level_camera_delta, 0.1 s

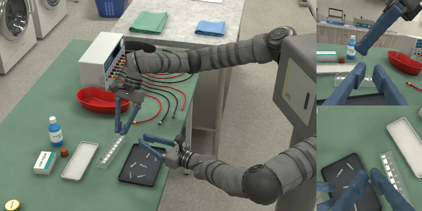R -148 980 1171, -26 87 -42, -85 1 53, 5. L -64 1001 1139, -83 1 56, 56 0 83, 13. Camera 1130, -1 60 80, 100 2 0

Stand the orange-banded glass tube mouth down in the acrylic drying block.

R457531501500492501501 L535492492500500500501
